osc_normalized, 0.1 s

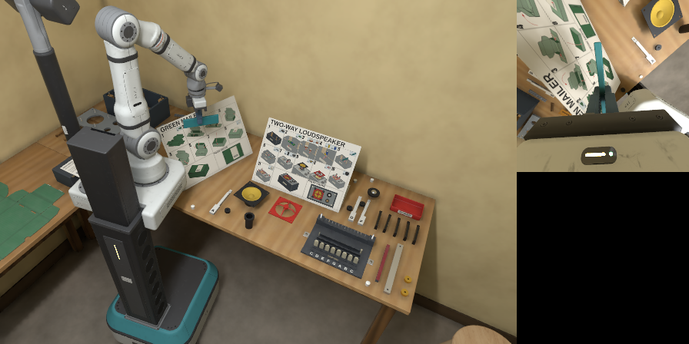R 324 -104 1107, -1 -1 -100, -80 -60 1, 8. Base. Camera -832 -686 2012, 71 19 -68, 31 -95 5

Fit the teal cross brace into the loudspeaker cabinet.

[0.075, 0.125, 0.031, -0.001, -0.001, 0.052, 0.99, 0.000, 0.000, 0.000]
